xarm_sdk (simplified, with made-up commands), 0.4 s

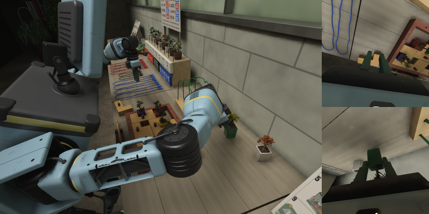R 705 -130 95, 51 -13 -85, 26 97 0, 42. L 407 360 190, 0 -2 -100, 12 -99 2, 23. Base. Camera 293 -581 601, 21 80 -56, 95 -31 -8
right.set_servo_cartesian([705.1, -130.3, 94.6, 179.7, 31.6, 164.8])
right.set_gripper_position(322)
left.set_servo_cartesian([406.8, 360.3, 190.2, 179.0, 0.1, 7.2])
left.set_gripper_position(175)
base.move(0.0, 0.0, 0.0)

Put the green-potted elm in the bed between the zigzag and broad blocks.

right.set_servo_cartesian([658.7, -114.2, 177.7, 179.9, 31.7, 153.4])
right.set_gripper_position(245)
left.set_servo_cartesian([406.5, 360.3, 190.2, 179.0, 0.0, 7.2])
base.move(-0.2, 0.1, 0.0)
